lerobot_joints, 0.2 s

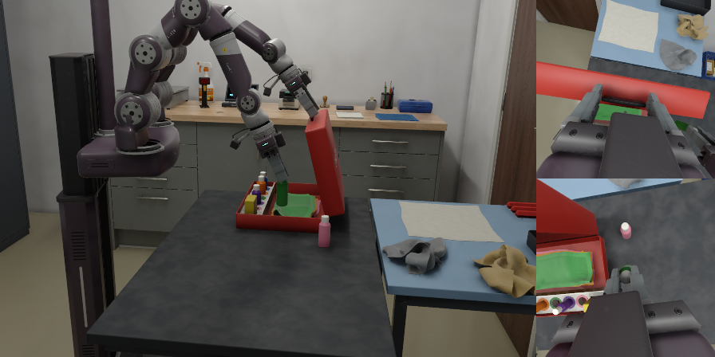R joints 10 15 19 121 1 -1 -1, 450 -255 201, 41 -7 -91, -17 -99 0, 20. L joints -24 24 7 90 -16 24 23, 576 -14 346, 57 -13 -81, -23 -97 0, 80. Torso joints 750. Base. Camera 265 -1611 586, 10 96 -28, 99 -10 1
{"right_j1.pos": 9.6, "right_j2.pos": 15.4, "right_j3.pos": 19.4, "right_j4.pos": 121.3, "right_j5.pos": 0.7, "right_j6.pos": -0.7, "right_j7.pos": -0.6, "right_grip.pos": 21, "left_j1.pos": -23.9, "left_j2.pos": 24.3, "left_j3.pos": 6.6, "left_j4.pos": 90.2, "left_j5.pos": -16.0, "left_j6.pos": 24.1, "left_j7.pos": 23.3, "left_grip.pos": 85, "t1.pos": 749.8, "forward.pos": 0.0, "left.pos": 0.0, "turn_left.pos": 0.0}

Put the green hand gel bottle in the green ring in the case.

{"right_j1.pos": 9.5, "right_j2.pos": 15.5, "right_j3.pos": 19.1, "right_j4.pos": 121.2, "right_j5.pos": 1.1, "right_j6.pos": -0.5, "right_j7.pos": -0.9, "right_grip.pos": 17, "left_j1.pos": -23.1, "left_j2.pos": 29.6, "left_j3.pos": 6.1, "left_j4.pos": 84.3, "left_j5.pos": -16.6, "left_j6.pos": 22.3, "left_j7.pos": 23.2, "left_grip.pos": 79, "t1.pos": 749.3, "forward.pos": -0.1, "left.pos": 0.1, "turn_left.pos": 0.0}
